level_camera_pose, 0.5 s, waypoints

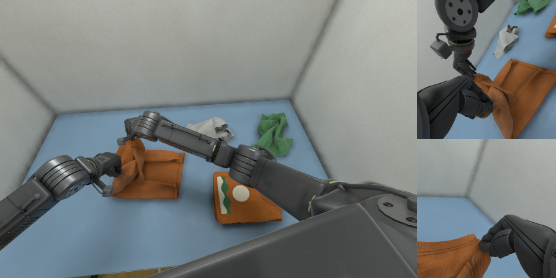R -282 547 396, -34 94 -4, -52 -16 84, 0, tips 11 36 104, 17 39 104, 2 43 107, -11 38 102, -24 40 92. L -285 533 246, -13 99 -1, -22 -4 -98, 0, tips 11 -36 105, 16 -46 106, 3 -39 104, -11 -39 103, -23 -40 92. Base. Head -17 54. Camera 1498, 0 81 58, 100 0 0
R430637349466594496448484584000t500500500i500500500m500500500r500500500l500500500 L429633312487599499478496402000t500500500i500500500m500500500r500500500l500500500 B500500500 E500500

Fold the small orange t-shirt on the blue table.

R423637350466594496445484582000t507533480i498484491m502485492 L423633313487599499481496402000t503482493i501514494m501501499 B488493487
